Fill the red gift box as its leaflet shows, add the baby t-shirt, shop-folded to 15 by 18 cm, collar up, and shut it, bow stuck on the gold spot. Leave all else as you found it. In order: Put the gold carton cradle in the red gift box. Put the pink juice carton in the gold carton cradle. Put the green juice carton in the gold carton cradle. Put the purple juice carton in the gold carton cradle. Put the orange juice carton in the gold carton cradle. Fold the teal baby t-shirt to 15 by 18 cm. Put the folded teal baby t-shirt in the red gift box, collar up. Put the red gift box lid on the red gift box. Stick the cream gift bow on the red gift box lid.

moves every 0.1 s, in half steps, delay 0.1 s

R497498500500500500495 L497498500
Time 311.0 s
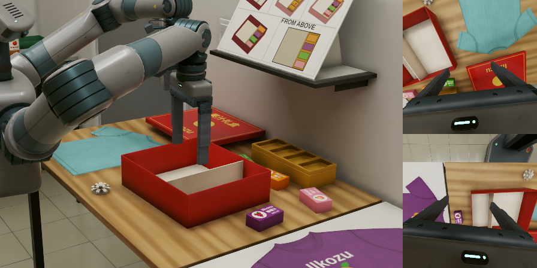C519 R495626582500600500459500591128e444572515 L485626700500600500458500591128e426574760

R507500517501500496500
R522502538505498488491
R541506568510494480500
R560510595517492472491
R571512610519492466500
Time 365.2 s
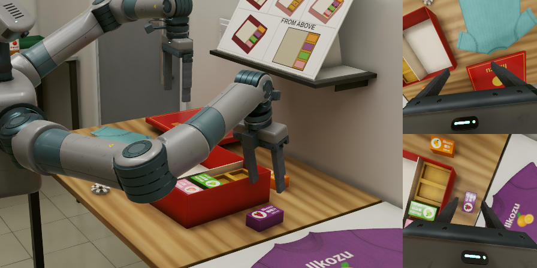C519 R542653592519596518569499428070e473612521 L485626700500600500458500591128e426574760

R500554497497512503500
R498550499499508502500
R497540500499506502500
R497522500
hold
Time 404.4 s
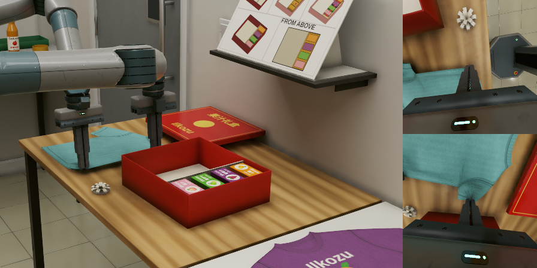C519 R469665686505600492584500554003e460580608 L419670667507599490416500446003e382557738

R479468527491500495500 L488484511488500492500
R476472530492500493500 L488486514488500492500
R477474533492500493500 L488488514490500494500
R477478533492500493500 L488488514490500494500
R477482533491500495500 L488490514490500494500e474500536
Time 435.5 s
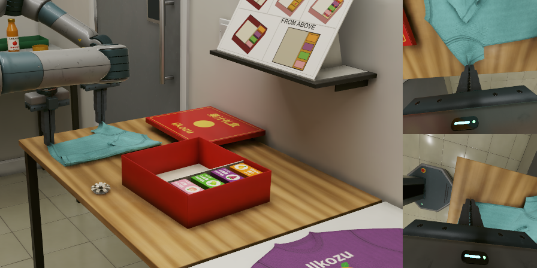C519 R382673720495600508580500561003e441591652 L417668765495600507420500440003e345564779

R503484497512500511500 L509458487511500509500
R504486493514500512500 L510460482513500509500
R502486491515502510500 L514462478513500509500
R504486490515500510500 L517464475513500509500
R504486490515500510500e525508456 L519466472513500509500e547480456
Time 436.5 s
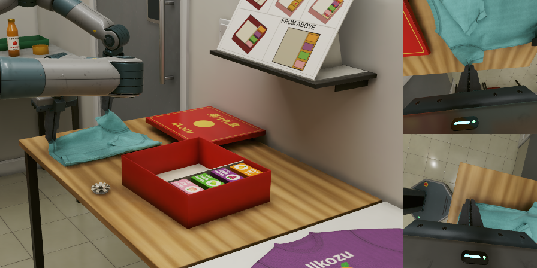C519 R384668717479594528580500560003e452596633 L425654756482595525420500440003e363554762

R505494488514500512500 L525488466512500508500
R505496488515500510500 L525494466512500508500
R506496490515500510500 L525498466512502508500
R505496488515500510500 L525500466513502509500e551532449
R506496490515500510500 L525502466513500509500e548542452
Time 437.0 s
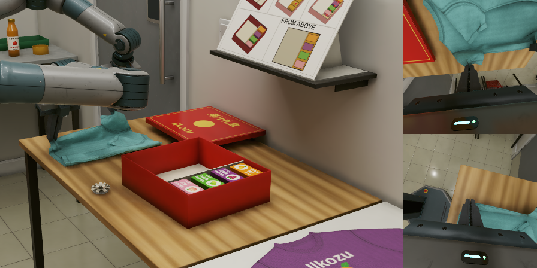C519 R386667715472589536580500560003e455600624 L430653750476592532420500440003e371555753

R505496488514500512500 L522504466513500509500
R504498490514500512500 L522508469513500509500
R506498490515500510500 L522512469513500509500
R504500490515500510500 L522516469513500509500
R504502490515500510500 L519520472513500509500
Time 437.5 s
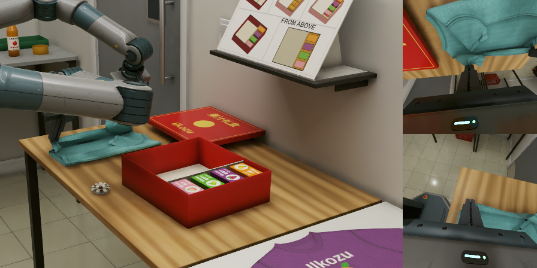C519 R387667713465581546580500561003e458607611 L436655742469586541420500440003e383564739

R504502493515500510500 L517524475513500509500
R502502494515500510500 L514528478513500509500
R502502494515500510500 L513530479512502508500
R501504493514500512500 L512532484512502508500
R500506494514500512500 L509534487512502508500
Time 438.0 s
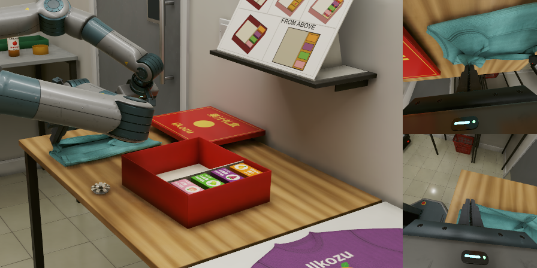C519 R389667711458573555580500561003e458614600 L440662737463579549420500440003e390573727

R500506497512500511500 L506530490512500508500e521568455
R498504499510500506500 L504524493509500505500e516564469
L500514497506500502500e507542483
R497500500 L497506500
hold
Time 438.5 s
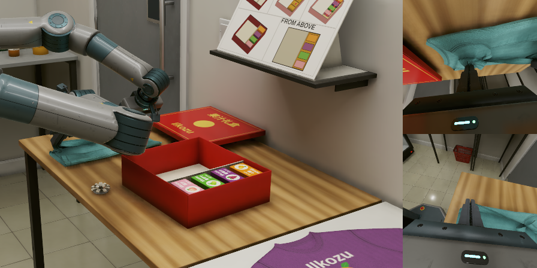C519 R389669710455567559580500561003e457618595 L441667736460574554420500440003e393583721

hold
hold
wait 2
R495500503 L496500505
L495500506
hold
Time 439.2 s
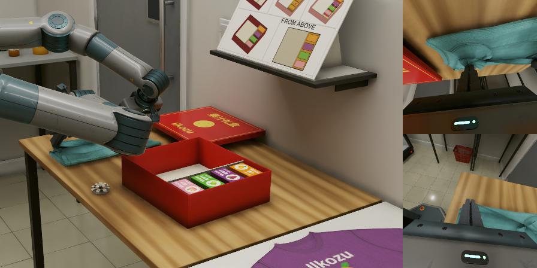C519 R389669711455567559580500561003e457618595 L441667736460574554420500440003e392583721

R496498502
hold
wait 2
R498498499500500500510 L498498499500500500510
R500498497500500500521 L500498497500500500521
R501500496 L500498494
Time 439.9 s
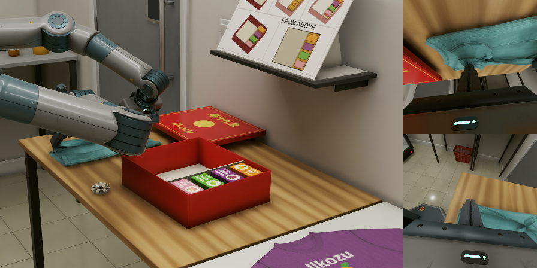C519 R389669711455567559580500561022e457618595 L441667736460574554420500440023e393583721

R501498496 L500496494
R504488490495500496500e506476502 L505484488494500498500
R509476484488500492500 L509468484490500494500
R513464479481500486500 L513452479485500490500
R511460478476500482500 L511446478481500486500
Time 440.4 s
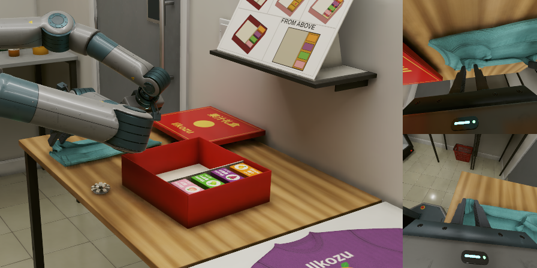C519 R391666709457570557580500560024e458612596 L443664734462577551420500440024e392579722

R508464485473500479500 L506454487478500483500
R502474494472500478500 L497466497476500482500
R493482508472500478500 L484478512476498482500
R488486516472500478500 L472482523475498480500
R485488524472500478500 L462484534473498482500
